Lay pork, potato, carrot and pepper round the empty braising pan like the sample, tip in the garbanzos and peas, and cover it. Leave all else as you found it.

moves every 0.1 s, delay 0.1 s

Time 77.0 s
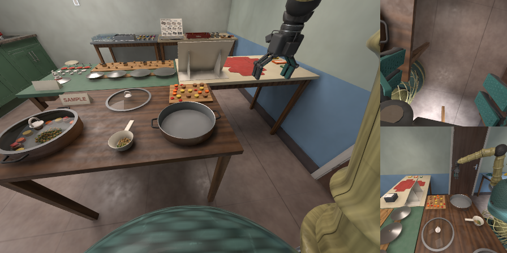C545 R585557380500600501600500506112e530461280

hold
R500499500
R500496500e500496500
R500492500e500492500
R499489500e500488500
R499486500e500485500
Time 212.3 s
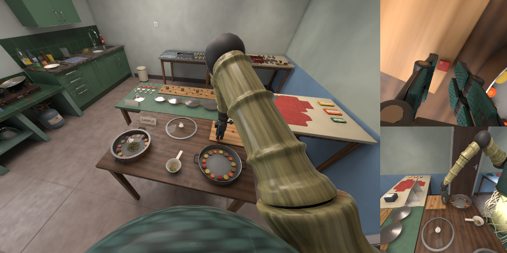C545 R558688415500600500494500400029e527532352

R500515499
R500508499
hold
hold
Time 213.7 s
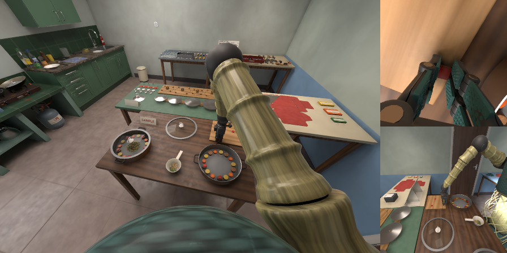C545 R558694415500600500493500400020e528537355

R496469492500496500500
R492471484500492500500
R487480477500488500500e494473486
R483491470499485500500
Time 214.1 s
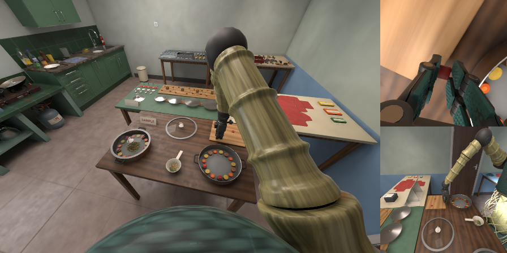C545 R556683412500600500499500400020e527526350

R482498467499484500500
R481499466499483501500
R482500466499483501500
R482501467500484500500
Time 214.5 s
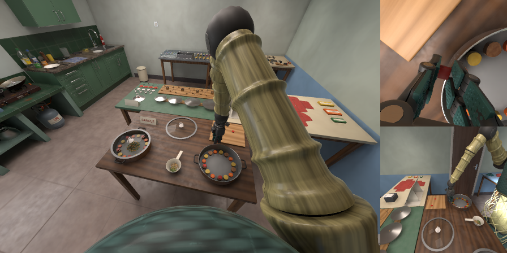C545 R549681398500600500523500403020e527517345

R482506470500484500500
R484511474499486500500
R489519484499491500500
R493525495500496501500
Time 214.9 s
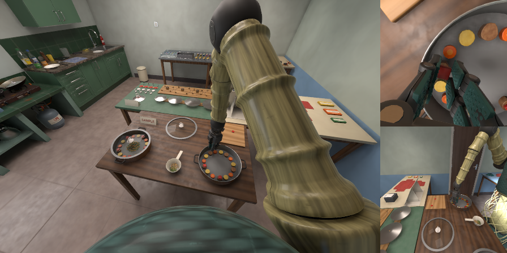C545 R542683384500600500546500411020e528513343

R496524501500498501500
R497517503
R498509502
R499502500
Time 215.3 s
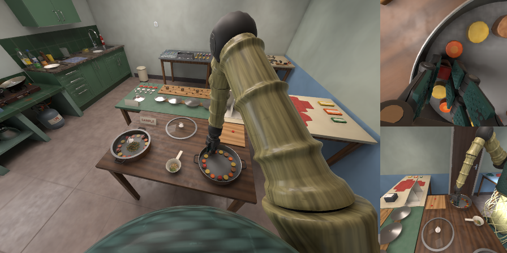C545 R539693383500600500549500413020e530521347

hold
hold
R500500500
hold
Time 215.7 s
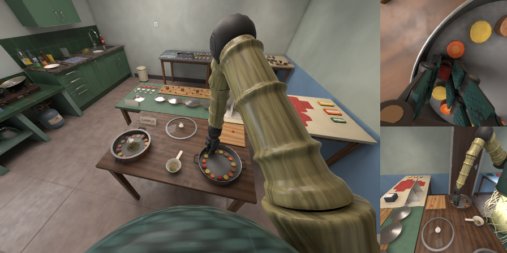C545 R539693384500600500549500413020e530521348

hold
hold
R500500500
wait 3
R500500500500500500510
R500500500500500500507
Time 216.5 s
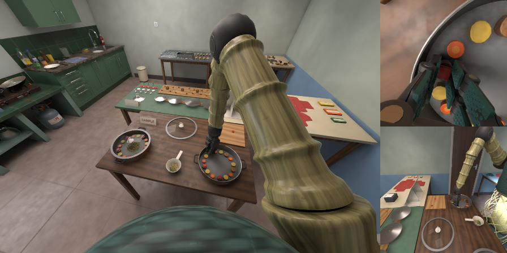C545 R539693384500600500549500413020e530521348

hold
hold
hold
R500492499
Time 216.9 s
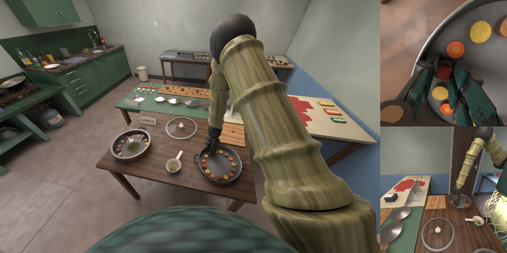C545 R539693384500600500549500413027e530521348

R501479498
R503471501500499500500
R506469505500498500500
R510478518500495500500
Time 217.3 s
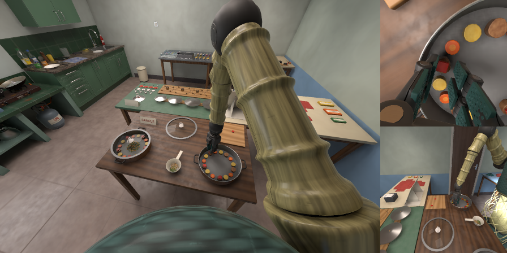C545 R540684384500600500550501414027e530515345

R513491534500492500500
R515501544499490499500
R515504549499490500503
R515504550500490500500
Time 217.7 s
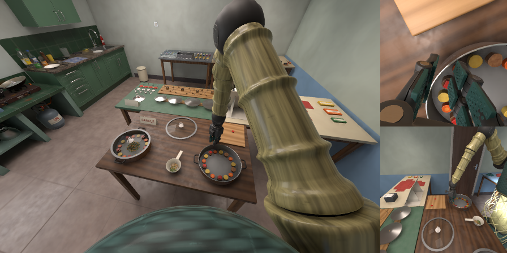C545 R546680399500600499561499421027e531515345

R516504549501489500500
R515505549501489500500
R515505549501489500500
R515505549501489500500
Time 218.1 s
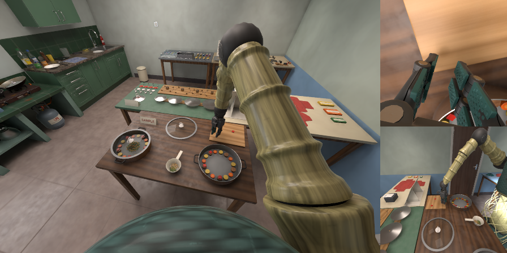C545 R552682421500600499573500432030e537526352

R515504549501490500500
R515504549501490500500
R515505549501489500500
R513504542501491500500
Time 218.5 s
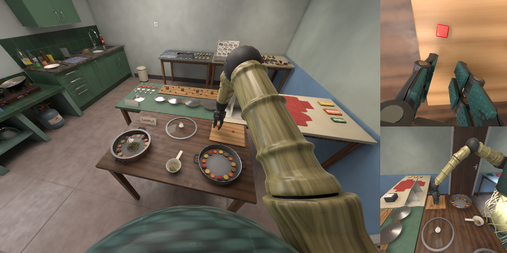C545 R559684443500600499583499444030e545540358

R509503531501493500500
R505501518
R501500507
R499500501501499500500
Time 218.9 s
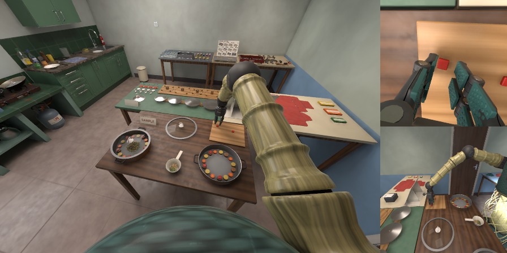C545 R563685455500600499588500452030e550552362

hold
hold
R500506500
R499516499500499500500
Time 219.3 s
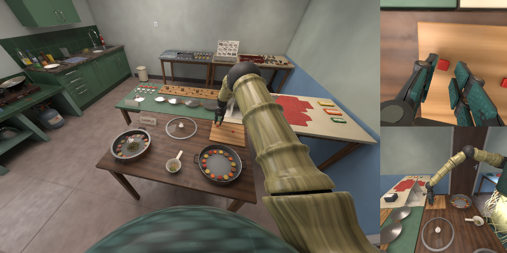C545 R563685455500600500588500453030e550552362

R499521499
R499520500
R500514500
R500505500
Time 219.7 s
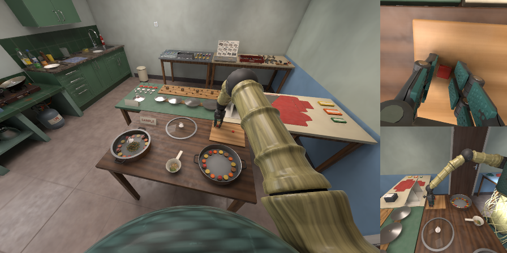C545 R562694455500600499588500453030e551558363

R500500500501500500488
hold
hold
hold
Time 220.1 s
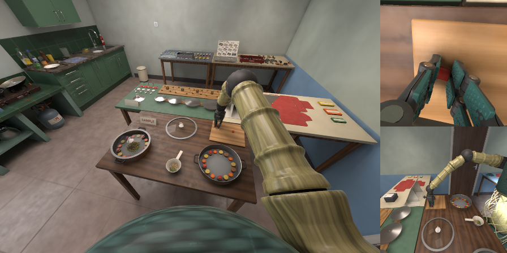C545 R563695455500600500588500453020e551559364

hold
R500500500500500500497
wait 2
R499486499
R499471498
R500463491500501500500
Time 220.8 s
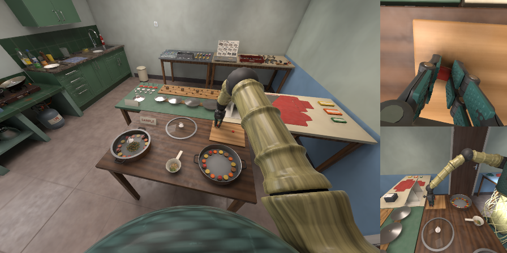C545 R562691454500600500588500453020e551557363

R501466480500502500500
R501477466500503500500e492458488
R501489454499504500500e493459486
R501497447499505500500e495463486
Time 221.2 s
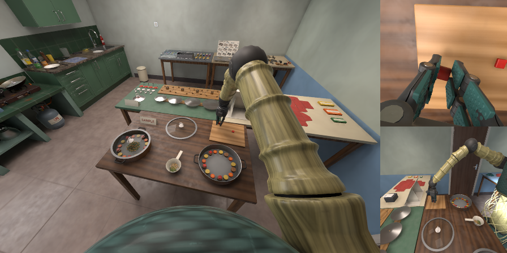C545 R563679444500600501587501450020e549540359

R502499445499505500500e497466486
R502500445499505500500
R502499445499505500500
R502499445499506500500
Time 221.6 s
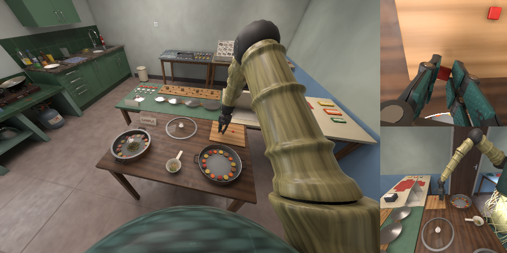C545 R564679420500600501583501444020e548524353

R502499445499506500500
R501499445499505500500
R501501446499505500500
R502505450499505500500
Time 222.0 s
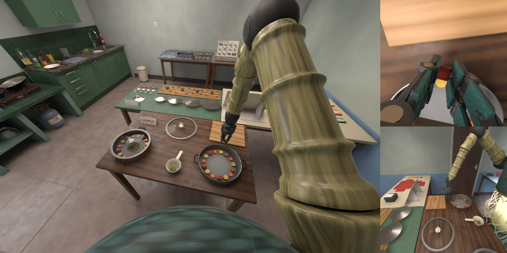C545 R565678396500600501578501437020e550513347

R503511456499504500500
R503522471499503500500
R503530488
R503529498
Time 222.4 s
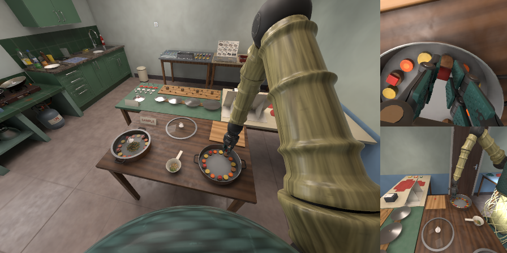C545 R567686380500600500574500433020e555511346

R503521502
R501510502
hold
hold
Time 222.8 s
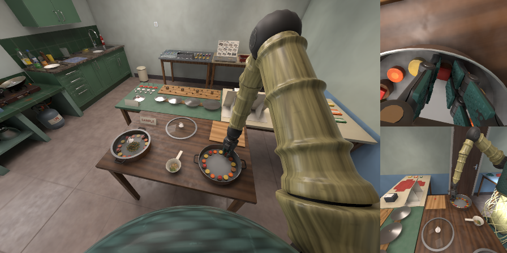C545 R568693380500600500574500433020e558519351

R500500500
hold
hold
R500500500500500500506
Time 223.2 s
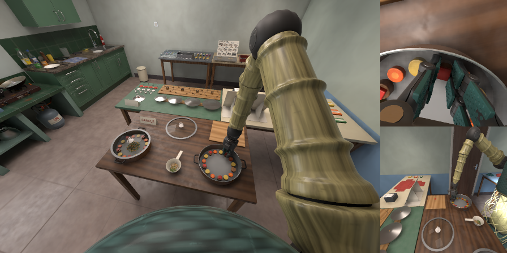C545 R568693380500600500574500433020e558520351

hold
hold
hold
R499492499
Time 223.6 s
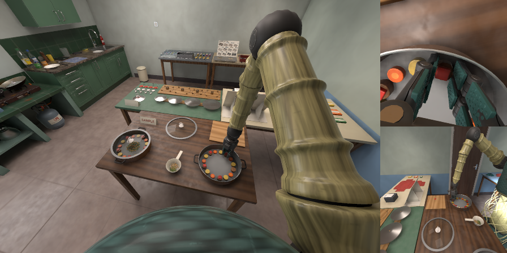C545 R568693380500600500574500433026e558520351

R499480499
R499471501
R500469505500499500500
R505477516500496500500
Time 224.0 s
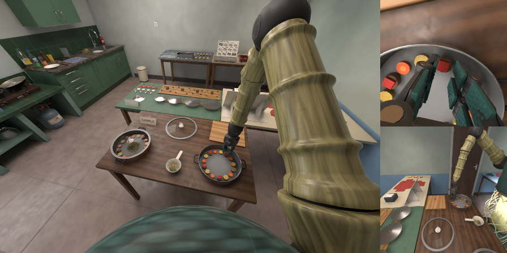C545 R567684381500600500574500433026e557513347

R513490531500494500500
R520501542500493500500
R522505547500492500500
R521505547500492500503
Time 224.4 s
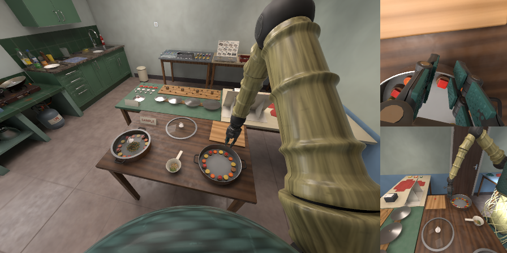C545 R574680395500600500580500440026e558512346

R521505546500492500500
R522505547501492500500
R522505548501492500500
R522506547501492500500
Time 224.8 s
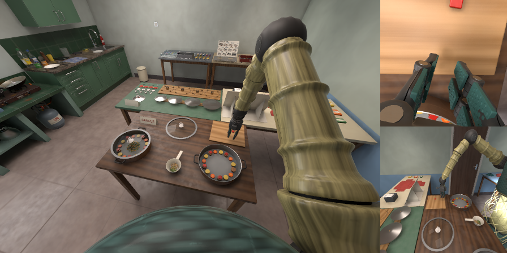C545 R583683416500600499587500450029e564523352

R521506546501492500500
R518504541501493499500
R514503531501495499500
R508502519501496500500
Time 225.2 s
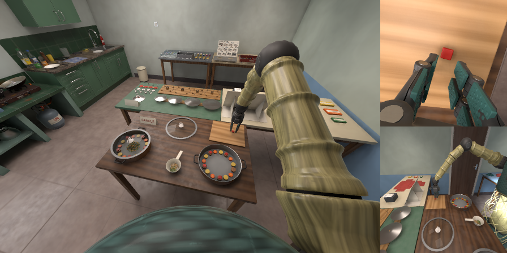C545 R592685435500600499592500461029e570536357

hold
R500499501
hold
hold
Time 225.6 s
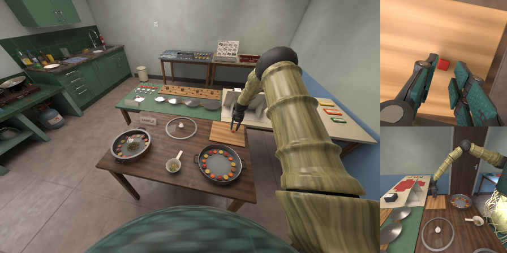C545 R593685438500600500593500463029e572540358

R500510500
R500520500
R500523500
R500518500
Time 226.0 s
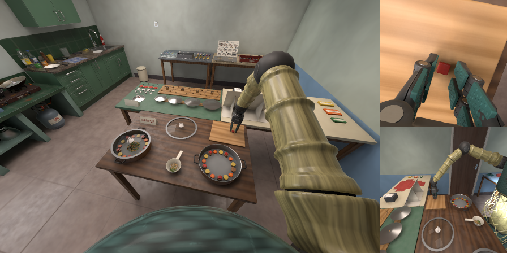C545 R594691438500600500593500463029e573544359

R500510499
hold
hold
R499500500500500500489
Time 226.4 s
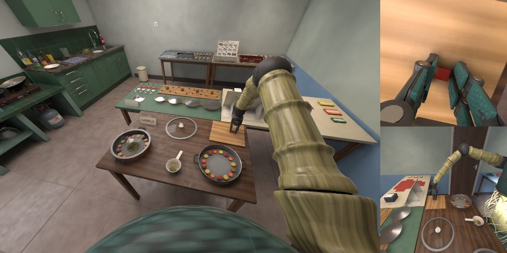C545 R594694438500600500593500463029e573548361

hold
hold
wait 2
R500500500500500500497
hold
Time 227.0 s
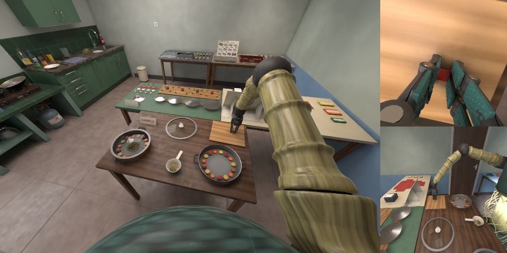C545 R594695438500600500593500463020e573548360

hold
R499486499
R499472497
R497466489
R494471477
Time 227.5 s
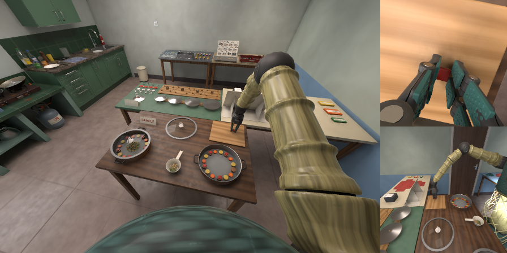C545 R593689438500600500593500463020e573542359

R490482465
R487493455499501500500
R486498449
R486499448
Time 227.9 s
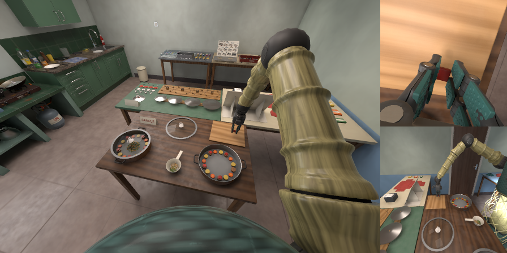C545 R590681424500600500593500462020e571527354

R486499448500501500500
R486499449
R486499449499501500500
R486500449
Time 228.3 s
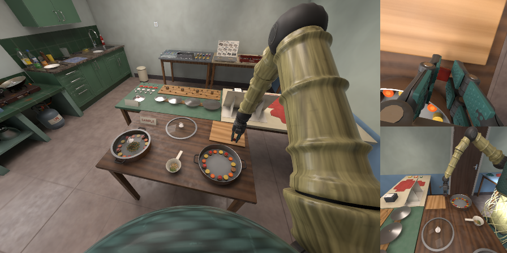C545 R584680401500600501592500461020e569516348

R486500449
R486499449499501500500
R486499448
R486500449
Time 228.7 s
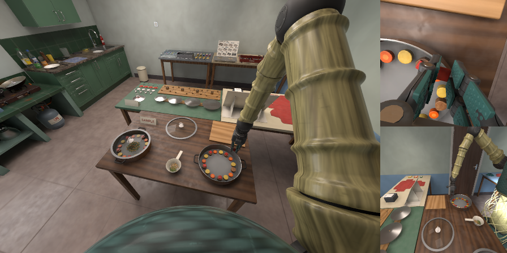C545 R578681378500600501592500460020e568508343

R487504451499501500500
R490509456
R495518469
R499526482
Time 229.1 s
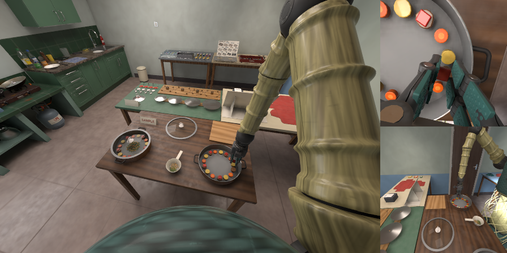C545 R573682357501600500591500459020e569506342

R502525492
R503519497
R502510499
hold
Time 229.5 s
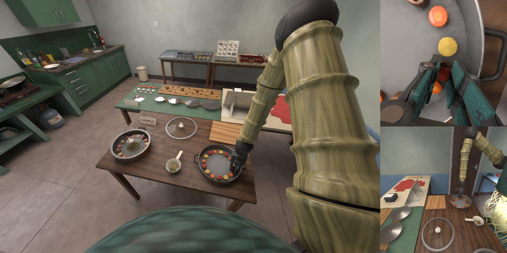C545 R573693352500600500591499459020e572515347

hold
R500500500500500500506
hold
hold
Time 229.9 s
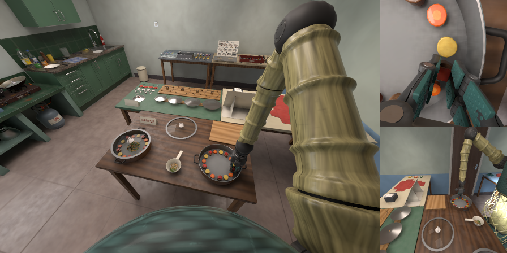C545 R574694352500600500591500459021e573516348

hold
R500497500
R499487500
R496476501
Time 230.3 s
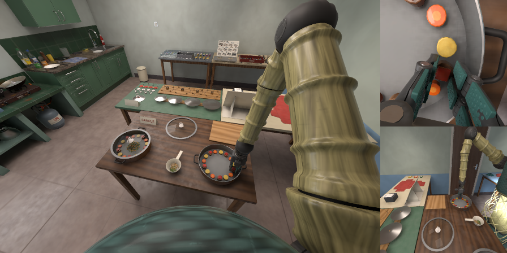C545 R574693352500600500591500459026e573515347

R485471505498500501500
R473473510495500502500
R462483515492500504500
R455492518489499505520
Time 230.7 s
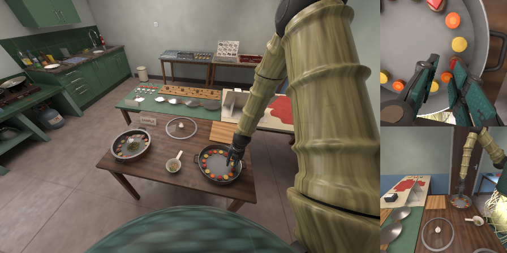C545 R565681355498600495591500459026e566505342

R453497518488499505500
R451498518488499505500e468511507
R451498518488499505500e472515508
R451498518488499506500e478516508
